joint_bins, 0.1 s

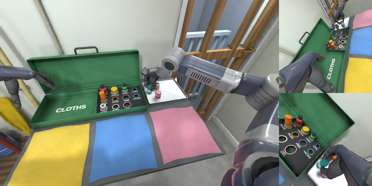R joints 47 95 -83 91 76 -65 33, 577 -173 102, 0 0 -100, 96 26 0, 17, tips 15 29 124, 24 62 125, 6 60 125, -10 42 56, -22 42 51. L joints 55 82 -42 83 88 -102 -21, 502 296 203, -1 0 -100, -71 71 0, 96, tips 15 12 123, 21 -106 124, 4 -106 125, -13 -107 122, -28 -104 102. Torso joints 511. Base. Head -12 42. Camera 115 -17 499, 72 -15 -67, -21 -98 0

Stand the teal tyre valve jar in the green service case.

119 128 129 121 128 128 125 7 128 128 128 128 128 128 128 128 128 128 128 128 128 128 128 128 128 128 128 128 128 128 255 128 128 128 128 128 128 128 128 128 128 128 128 128 128 128 128 128 128 128 128 128
